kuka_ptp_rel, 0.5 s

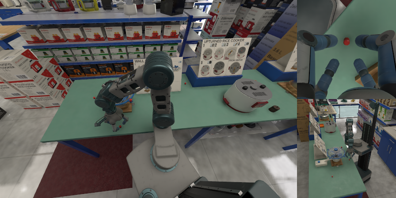R joints 25 -82 2 130 0 48 81, 364 169 930, 0 0 -100, 92 -40 0, 51, tips 0 -35 158, 35 0 158, 0 35 158, -35 0 157. Torso joints 584. Base. Head -28 51. Camera 7 127 1551, 56 -30 -78, -47 -88 0

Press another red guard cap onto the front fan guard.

PTP_REL {A1 -0.33, A2 0.54, A3 5.27, A4 2.53, A5 -0.01, A6 -7.81, A7 -0.19}
GRIP(30.6)
SET_thumb({thumb_x 0.0, thumb_y 12.0, thumb_z 0.0})
SET_index({index_x -12.0, index_y 0.0, index_z 0.1})
SET_middle({middle_x 0.0, middle_y -9.6, middle_z 0.0})
SET_ring({ring_x 10.0, ring_y 0.0, ring_z 0.1})
